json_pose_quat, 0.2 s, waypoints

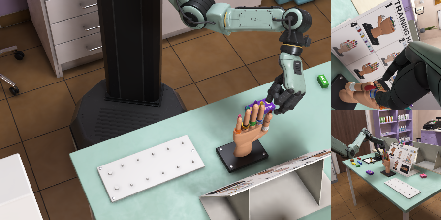R 476 568 233, 26 -45 -86, 86 51 -1, 16, tips 20 31 148, 20 80 150, 8 53 90, -13 49 79. Base. Camera 1562 367 1562, -60 -8 -79, -14 99 1
{"arm": {"position": [0.476, 0.568, 0.233], "rotation": [0.232, 0.475, 0.838, -0.137], "gripper": 0.016, "thumb": [0.020, 0.031, 0.148], "index": [0.020, 0.080, 0.150], "middle": [0.008, 0.053, 0.090], "ring": [-0.013, 0.049, 0.079]}, "base": [0.000, 0.000, 0.000]}

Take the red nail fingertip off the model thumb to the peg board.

{"arm": {"position": [0.480, 0.565, 0.209], "rotation": [0.259, 0.465, 0.834, -0.146], "thumb": [0.019, 0.032, 0.149]}}
